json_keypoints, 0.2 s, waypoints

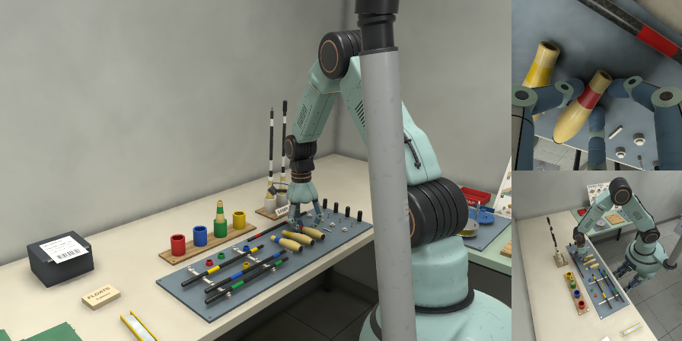R 382 -168 15, -9 0 -100, -1 -100 0, 28, tips 0 -23 145, 19 11 144, -19 11 144. Base. Camera -342 762 603, 67 -67 -33, -71 -71 1
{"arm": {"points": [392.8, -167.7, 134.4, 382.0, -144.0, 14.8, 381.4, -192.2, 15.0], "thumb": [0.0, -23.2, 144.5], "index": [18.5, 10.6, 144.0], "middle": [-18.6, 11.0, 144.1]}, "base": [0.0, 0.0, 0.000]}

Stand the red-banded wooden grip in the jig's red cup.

{"arm": {"points": [392.7, -167.7, 134.4, 381.8, -148.5, 14.8, 381.3, -187.6, 15.0], "thumb": [0.0, -22.7, 144.4], "index": [18.4, 10.2, 143.9], "middle": [-18.5, 10.6, 144.0]}, "base": [-0.2, -0.1, 0.000]}
